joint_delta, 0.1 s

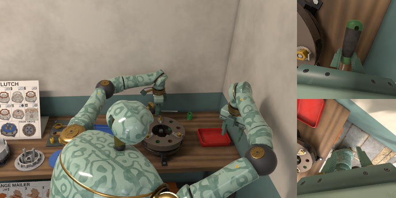R joints 143 34 -106 81 -105 123 2, 571 -211 234, 1 0 -100, 0 -100 0, 55. L joints 120 30 -104 62 -112 111 -50, 658 257 78, -4 1 -100, 70 72 -2, 27. Torso joints 171. Base. Camera -330 -537 991, 63 55 -55, 66 -75 2

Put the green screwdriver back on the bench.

R500500500500500500500500 L496502494511493488482473 B500500500
